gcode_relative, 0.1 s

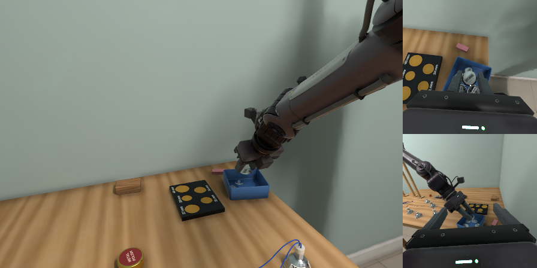R 434 -4 193, 31 95 -10, 95 -31 -2, 110. L 468 129 73, 51 -37 -78, -58 -82 1, 36. Camera 208 722 392, 54 -78 -33, -82 -57 -1

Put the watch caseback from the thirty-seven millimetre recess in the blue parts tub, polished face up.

T2 G91 G1 X-0.2 Y-0.3 Z-11.9 A0.1 B-0.2 C0.0 S33.4
